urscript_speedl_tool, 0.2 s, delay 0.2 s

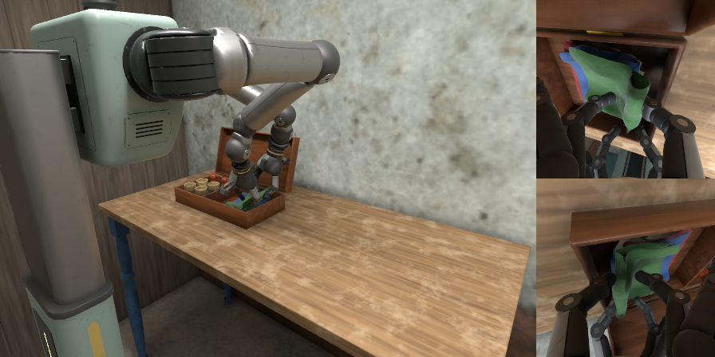R -82 441 1079, 5 88 47, -79 -26 55, 24, tips 0 -22 145, 23 102 129, 0 20 147, -23 102 130. L -32 437 1145, -32 95 6, 69 27 -67, 24, tips 0 22 145, 23 -101 131, 0 -20 147, -23 -98 133. Base. Camera 520, -1 32 95, 100 2 0

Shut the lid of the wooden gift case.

speedl(in_tool([-0.006, -0.025, -0.020, 0.16, 0.00, 0.01]), a=5) # right
rq_move(206) # right
set_thumb([0.000, 0.000, 0.000]) # right
set_index([0.000, 0.000, 0.000]) # right
set_middle([0.000, 0.000, 0.000]) # right
set_ring([0.000, 0.000, 0.000]) # right
speedl(in_tool([0.001, 0.029, -0.020, -0.15, -0.01, -0.01]), a=5) # left
rq_move(205) # left
set_thumb([0.000, 0.000, 0.000]) # left
set_index([0.000, 0.000, 0.000]) # left
set_middle([0.000, 0.000, 0.000]) # left
set_ring([0.000, 0.000, 0.000]) # left
set_base([0.000, 0.000, 0.00])
